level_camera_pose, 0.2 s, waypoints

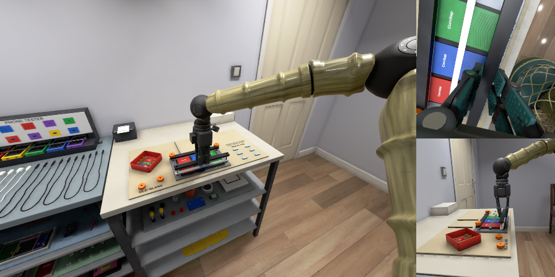R -24 405 531, -1 100 -1, 39 0 -92, 20. Camera 475, 0 50 87, 100 0 0
R494601383499600499539500408020

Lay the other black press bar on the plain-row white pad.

R494603383499600499539500408014
